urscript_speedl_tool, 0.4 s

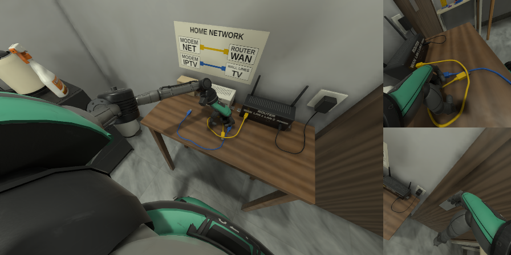R 535 2 106, 0 100 0, 48 0 88, 96, tips 15 -12 123, 21 106 124, 4 106 125, -13 107 122, -28 104 102. L 121 515 387, -5 97 -25, -98 1 22, 24, tips 17 -19 107, 17 -72 106, 6 -44 74, -10 -41 66, -21 -39 60. Base. Head 29 48. Camera 520, -4 80 60, 100 4 0

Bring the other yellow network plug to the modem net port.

speedl(in_tool([0.000, 0.000, 0.000, 0.00, 0.00, 0.00]), a=5) # right
rq_move(0) # right
set_thumb([0.000, 0.000, 0.000]) # right
set_index([0.000, 0.000, 0.000]) # right
set_middle([0.000, 0.000, 0.000]) # right
set_ring([0.000, 0.000, 0.000]) # right
set_little([0.000, 0.000, 0.000]) # right
speedl(in_tool([0.016, -0.033, 0.012, 0.00, 0.16, -0.01]), a=5) # left
rq_move(189) # left
set_thumb([0.000, 0.000, 0.000]) # left
set_index([-0.001, -0.004, 0.004]) # left
set_middle([0.000, 0.000, 0.000]) # left
set_ring([0.000, 0.000, 0.000]) # left
set_little([0.000, 0.000, 0.000]) # left
set_base([0.000, 0.000, 0.000])
set_head([0.00, 0.00])
